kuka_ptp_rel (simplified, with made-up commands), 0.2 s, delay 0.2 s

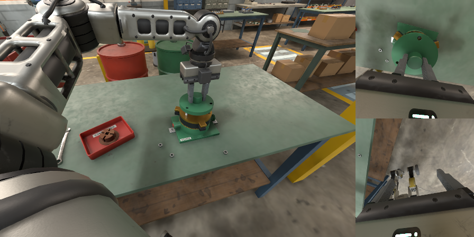R joints 118 58 -95 122 -67 98 -115, 342 -215 1067, 0 0 -100, 0 -100 0, 110. L joints 108 44 -105 93 -77 87 96, 481 218 992, 0 0 -100, 76 -65 0, 36. Torso joints 394. Base. Head 34 43. Camera 110 47 1272, 61 41 -68, 56 -83 0

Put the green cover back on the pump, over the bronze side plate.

L: PTP_REL {A1 -0.53, A2 0.10, A3 -0.20, A4 0.06, A5 -0.41, A6 -0.55, A7 -0.05}
L: GRIP(25.4)
